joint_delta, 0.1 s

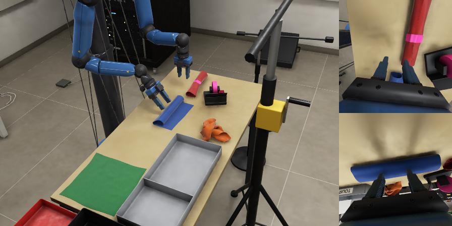R joints -22 -25 108 -18 -49 29, 397 -144 56, 62 0 -79, 0 100 0, 60. L joints -21 -1 106 0 -105 -68, 399 89 107, -1 0 -100, 100 0 -1, 40. Torso joints 844. Base. Camera 1190 -1476 1165, -40 69 -60, 89 46 -6

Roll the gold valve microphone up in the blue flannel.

R491492488488516519500
